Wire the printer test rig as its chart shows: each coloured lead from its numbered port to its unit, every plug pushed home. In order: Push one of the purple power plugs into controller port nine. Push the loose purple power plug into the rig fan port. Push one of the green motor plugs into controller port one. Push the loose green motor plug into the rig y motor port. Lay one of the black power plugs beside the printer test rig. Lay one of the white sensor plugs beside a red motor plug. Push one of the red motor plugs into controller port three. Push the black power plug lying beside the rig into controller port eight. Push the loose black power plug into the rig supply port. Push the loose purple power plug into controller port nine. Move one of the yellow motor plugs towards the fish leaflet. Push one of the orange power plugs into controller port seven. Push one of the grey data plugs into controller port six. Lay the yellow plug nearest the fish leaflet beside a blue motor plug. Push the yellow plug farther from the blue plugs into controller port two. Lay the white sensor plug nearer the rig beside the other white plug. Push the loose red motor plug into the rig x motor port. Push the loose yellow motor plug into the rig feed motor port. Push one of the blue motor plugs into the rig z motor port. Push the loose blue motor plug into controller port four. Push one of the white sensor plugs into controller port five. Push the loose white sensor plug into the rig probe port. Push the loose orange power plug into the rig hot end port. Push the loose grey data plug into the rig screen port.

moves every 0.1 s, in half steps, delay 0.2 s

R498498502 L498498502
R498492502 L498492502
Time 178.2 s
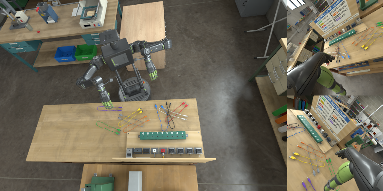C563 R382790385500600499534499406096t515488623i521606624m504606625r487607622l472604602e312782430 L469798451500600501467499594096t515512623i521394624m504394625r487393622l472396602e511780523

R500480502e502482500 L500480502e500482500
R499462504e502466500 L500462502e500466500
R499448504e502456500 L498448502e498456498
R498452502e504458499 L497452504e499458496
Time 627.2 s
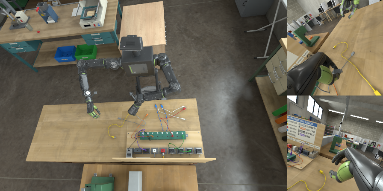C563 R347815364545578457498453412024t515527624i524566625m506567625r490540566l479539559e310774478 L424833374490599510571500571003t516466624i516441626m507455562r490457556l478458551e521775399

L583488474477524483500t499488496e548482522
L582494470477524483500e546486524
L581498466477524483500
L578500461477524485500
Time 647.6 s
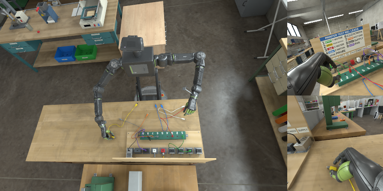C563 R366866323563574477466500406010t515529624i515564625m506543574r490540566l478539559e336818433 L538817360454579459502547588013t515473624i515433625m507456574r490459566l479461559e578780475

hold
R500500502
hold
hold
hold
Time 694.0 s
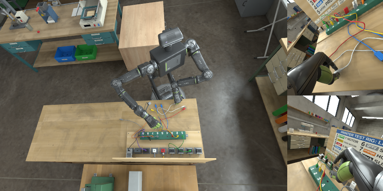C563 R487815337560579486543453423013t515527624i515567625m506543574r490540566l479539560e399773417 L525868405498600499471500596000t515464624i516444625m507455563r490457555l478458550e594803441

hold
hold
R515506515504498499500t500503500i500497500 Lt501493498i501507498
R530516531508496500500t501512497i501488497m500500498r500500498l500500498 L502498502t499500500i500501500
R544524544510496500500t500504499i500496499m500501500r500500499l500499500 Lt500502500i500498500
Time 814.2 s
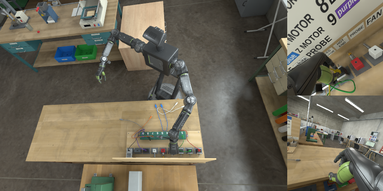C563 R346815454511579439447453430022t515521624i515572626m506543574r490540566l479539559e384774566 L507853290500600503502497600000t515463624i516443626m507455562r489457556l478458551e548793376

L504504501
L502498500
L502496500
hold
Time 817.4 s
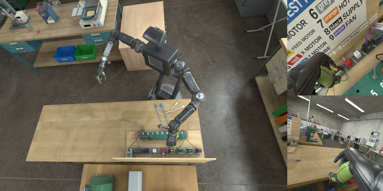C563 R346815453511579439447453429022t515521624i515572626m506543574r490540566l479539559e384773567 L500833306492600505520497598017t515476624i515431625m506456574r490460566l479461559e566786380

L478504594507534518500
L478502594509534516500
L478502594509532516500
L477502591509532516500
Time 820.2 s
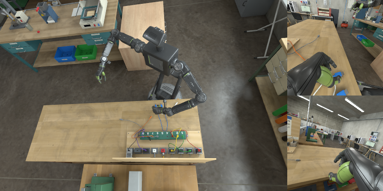C563 R346815454511579439447453430022t515521624i515572626m506543574r490540566l479539559e384773567 L475865399487574566598500519016t515475624i515431626m506456574r490460566l479461559e573803388

L504514501
hold
hold
hold
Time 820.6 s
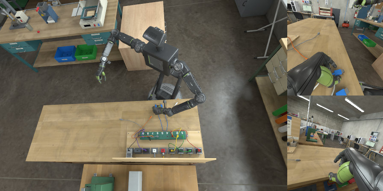C563 R346815454511579439447453429022t515521624i515572626m506543574r490540566l479539559e384773567 L475869400486574566598500521016t515475624i515431626m506456574r490460566l479461559e572805388

L502502500t500495500i500506500
hold
Lt499495500i500506500
L502502502t499495500i500507500
Lt499495500i501507500
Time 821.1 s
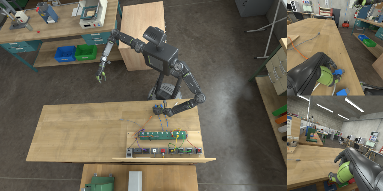C563 R346815454511579439447453429022t515521624i515572626m506543574r490540566l479539559e384773567 L474869399486574566598500521010t516471625i516436626m506456574r490460566l479461559e572805388

Lt499495500i501507500
Lt499499499
Lt499492498i501509497m500500499
Lt500486495i502515494m500500497r500500497l500500498
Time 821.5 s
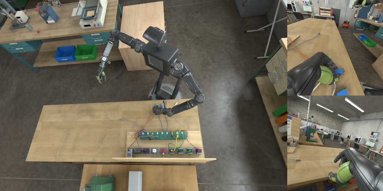C563 R346815454511579439447453429022t515521624i515572626m506543574r490540566l479539559e384773567 L474869399486574566598500521005t516469625i516440627m506456574r490460566l479461559e572805388

Lt501481493i503518492l501500497
Lm500500497r500500497
Lt500481494m500500497r500500497l501499497
L502496502i502518493m500500497r500500497
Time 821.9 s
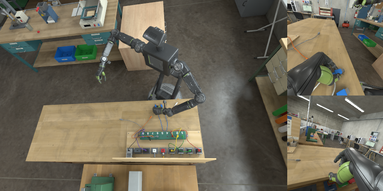C563 R346815454511579439447453429022t515521624i515572626m506543574r490540566l479539559e384773567 L474869399486574566598500521003t517468624i517442626m506456572r490460563l479461557e572805388

L502490502m500500497r500500497l500500498
L502482500t501485495i501516494m500500497r500499497l500500498
L502474500t503490497i500511496m500500497l500500498
L502466500t503492498i500509497m500500497r500499498l500499498
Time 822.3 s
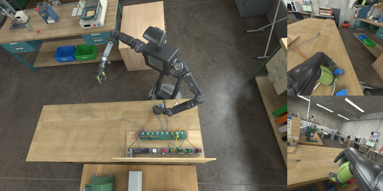C563 R346815454511579439447453429022t515521624i515572626m506543574r490540566l479539559e384773567 L474868400486574566598500521003t515467624i518442626m506456568r490460560l479460554e572805388

L502462502m500500497r500499498
L502474500m500499498l500499499
Lr500499499
L502498500
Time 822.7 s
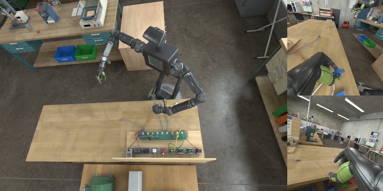C563 R346815454511579439447453429022t515521624i515572626m506543574r490540566l479539559e384773567 L474861400486574565598500521004t516468624i516442626m506456564r490459557l478459552e574801388

hold
L502494500t501489497i501510497r499499500
L504476501492500498500t501488497i501511497
L507456495484502497500i501511496r500499499
L524446472478504496500i502512496m500500499r500499499l500499499
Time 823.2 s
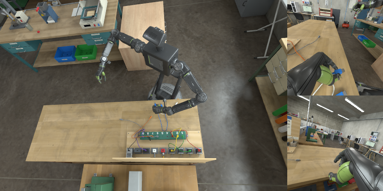C563 R346815454511579439447453429022t515521624i515572626m506543574r490540566l479539559e384773567 L474860399486575565598500521005t516468624i516442626m506455563r490458557l478459552e575800388

L542446445473504494500t501486496i502515495
L551446431471504494500t502484495i503516494
L554450427471504494500t502482494i503519493
L554452427471504494500t502479493i504521492
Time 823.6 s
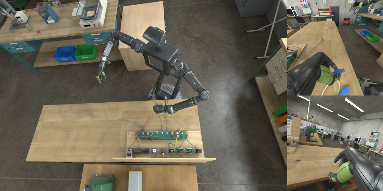C563 R346815454511579439447453429022t515521624i515572626m506543574r490540566l479539559e384773567 L480850391491586551598500519004t516467625i516442626m506455563r490457556l478458551e581791389

L555454430470504496500t501482494i503518493
L553454429470506496500t501489497i501511496
L552456427469506493500i499512496
L549462422469504493500
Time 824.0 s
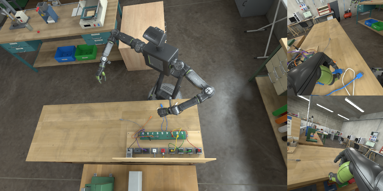C563 R346815454511579439447453429022t515521624i515572626m506543574r490540566l479539559e384773567 L491842376495594534599500517003t516467624i518442626m506455563r490457556l478458551e586786392

L545466420470504496500i502512496
L544468417470504496500
L544470417470504496500
L542472417468504495500
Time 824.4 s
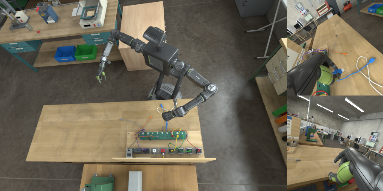C563 R346815454511579439447453429022t515521624i515572626m506543574r490540566l479539559e384773567 L502833356499600509599499513004t517467625i516442626m506455562r490457556l478458551e589782395

L540474414468504495500
L538478414468504495500t501487496i502513495
L537484412468504497500t501489497i502512496e493498492
L535488411468504497500e490496490
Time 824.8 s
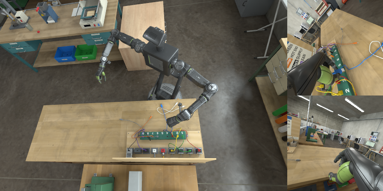C563 R346815454511579439447453429022t515521624i515572626m506543574r490540566l479539559e384773567 L511828336503599486600499510004t517468625i516442626m506455562r490457556l478458551e588782394

L533490409470504498500t501487496i502513495
L531494408470504498500t501485495i502515494
L529500408468504497500t501487496i502513495
L527506408468504497500t501485495i502515495
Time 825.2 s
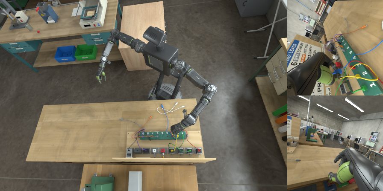C563 R346815454511579439447453429022t515521624i515572626m506543574r490540566l479539559e384773567 L517825318503594467600499507004t517467625i516442626m506455562r490457556l478458551e586782392

L527516412468504497500t501483494i503518493
L522540433468504497500t502481493i504520492
L515562458467506499500t502479493i504522491
L508572483467506499500t502477491i504524489
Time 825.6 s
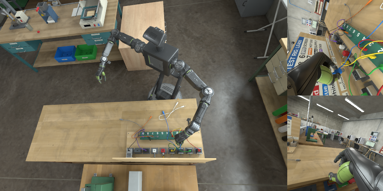C563 R346815453511579439447453429022t515521624i515572626m506543574r490540566l479539559e384773567 L524828295503583444600498504003t517467624i516441626m506455562r490457556l478458551e579787387

L506568499469504500500i501525489
L503552505480502500500
L501534504t503484495i501518493
L497516504t503490497i500512496
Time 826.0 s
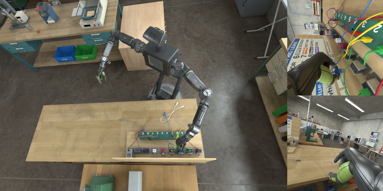C563 R346815453511579439447453429022t515521624i515572626m506543574r490540566l479539559e384773567 L525841291501570429600498500003t515466624i517442626m506455562r490457556l478458551e581791390

hold
hold
hold
L504496509495510493500t500488496i502514495
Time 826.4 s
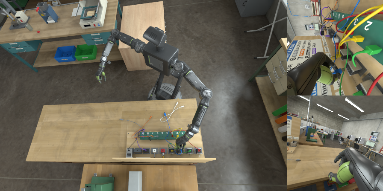C563 R346815453511579439447453429022t515521624i515572626m506543574r490540566l479539559e384773567 L525846291501568426600498500004t517467624i516441626m506455562r490457556l478458551e581793390

L507496518492518488500t500487496i502515495
L510496520496514491500t500486496
L510500519
L506506511500502500500
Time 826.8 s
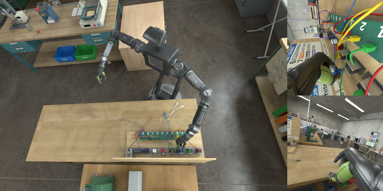C563 R346815453511579439447453429022t515521624i515572626m506543574r490540566l479539559e384773567 L526846293499565424599493492004t517467624i516441626m506455562r490457556l478458551e583792391

L501512504
L500514500
L500512498i503516494
L499506494e491500494
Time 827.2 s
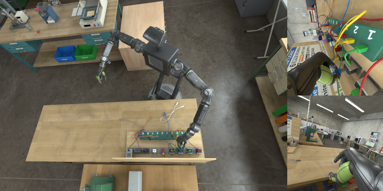C563 R346815454511579439447453429022t515521624i515572626m506543574r490540566l479539559e384773567 L527848295498565424599492491004t517467624i516441626m506455562r490457556l478458551e583793392

L496500489
L493496486
L492498488t499485495
hold
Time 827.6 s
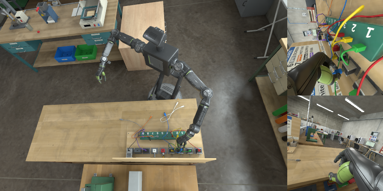C563 R346815453511579439447453429022t515521624i515572626m506543574r490540566l479539559e384773567 L526849293498565424599492491004t517467625i516442626m506455562r490457556l478458551e581794390

hold
hold
hold
L502498500502490511500
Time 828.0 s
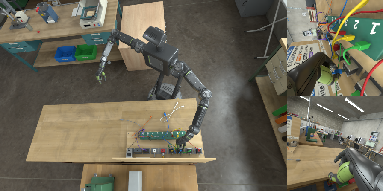C563 R346815453511579439447453429022t515521624i515572626m506543574r490540566l479539559e384773567 L525849291498565424599492491004t515467624i516442626m506455562r490457556l478458551e580794390

L502498500502482519500
L502498502501486515500
hold
hold
